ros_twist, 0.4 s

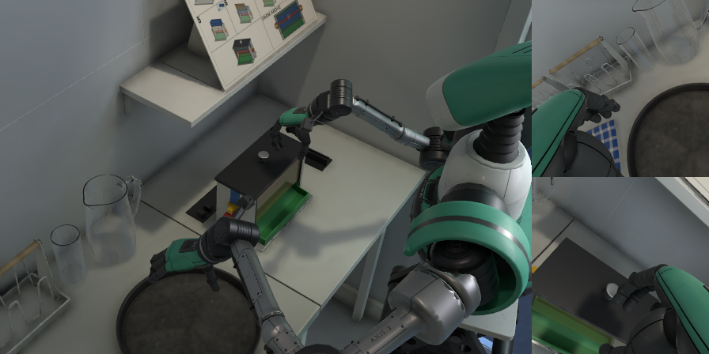R 428 -232 254, -1 3 -100, 96 -29 -2, 46, tips 15 16 125, 24 77 125, 6 77 125, -10 40 66, -22 39 60. L 502 206 244, 0 0 -100, -100 0 0, 96, tips 15 12 123, 21 -106 124, 4 -106 125, -13 -107 122, -28 -104 102. Base. Camera 130 990 1360, 20 -69 -69, -94 -33 6

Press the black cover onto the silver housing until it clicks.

right_twist: {linear: {x: -0.044, y: 0.012, z: 0.014}, angular: {x: 0.00, y: 0.00, z: 0.00}}
right_gripper: {position: 0.046}
right_thumb: {thumb_x: 0.000, thumb_y: 0.000, thumb_z: 0.000}
right_index: {index_x: 0.000, index_y: 0.000, index_z: 0.000}
right_middle: {middle_x: 0.000, middle_y: 0.000, middle_z: 0.000}
right_ring: {ring_x: 0.000, ring_y: 0.000, ring_z: 0.000}
right_little: {little_x: 0.000, little_y: 0.000, little_z: 0.000}
left_twist: {linear: {x: 0.000, y: 0.000, z: 0.000}, angular: {x: 0.00, y: 0.00, z: 0.00}}
left_gripper: {position: 0.096}
left_thumb: {thumb_x: 0.000, thumb_y: 0.000, thumb_z: 0.000}
left_index: {index_x: 0.000, index_y: 0.000, index_z: 0.000}
left_middle: {middle_x: 0.000, middle_y: 0.000, middle_z: 0.000}
left_ring: {ring_x: 0.000, ring_y: 0.000, ring_z: 0.000}
left_little: {little_x: 0.000, little_y: 0.000, little_z: 0.000}
cmd_vel: {linear: {x: 0.000, y: 0.000}, angular: {z: 0.000}}
